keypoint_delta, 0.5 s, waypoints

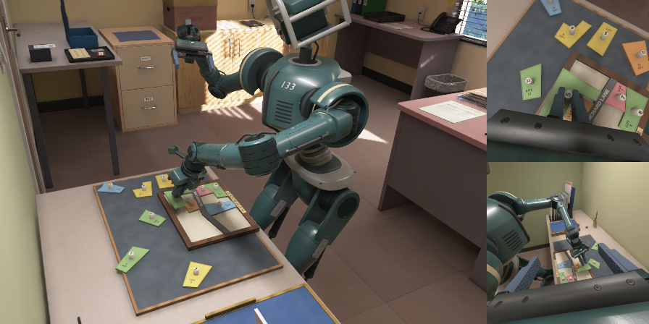R -149 405 1401, 22 35 -91, -95 -15 -28, 110. L -184 755 1160, -39 87 30, 71 8 70, 14. Base. Camera 838, 2 48 88, 100 -4 0

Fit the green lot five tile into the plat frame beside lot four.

R500500500 L504518502501500500507501511 B500500500
